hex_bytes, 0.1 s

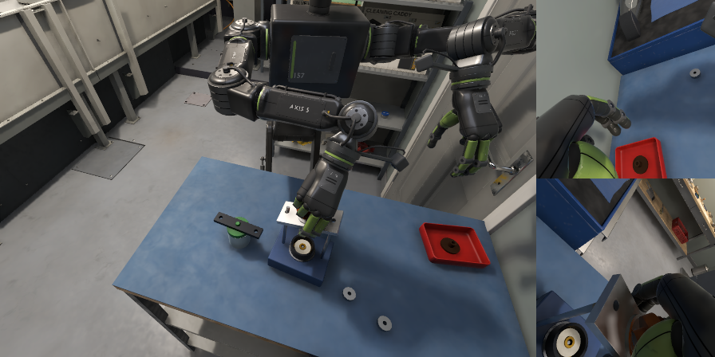R 100 461 302, -24 97 7, -35 -2 -94, 37, tips 19 18 124, 23 70 124, 6 71 124, -10 43 56, -22 42 51. L 390 366 407, 0 100 1, -20 -1 98, 74, tips 15 -2 124, 24 -91 126, 7 -91 126, -10 -40 66, -21 -39 59. Base. Camera 639, 2 74 67, 100 -2 0

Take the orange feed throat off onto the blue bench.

8008027F27FC7E87FFC628008008008008008008008008008008008008008008008008008008008008003B2800800800800800800800800800800800800800800800800800800
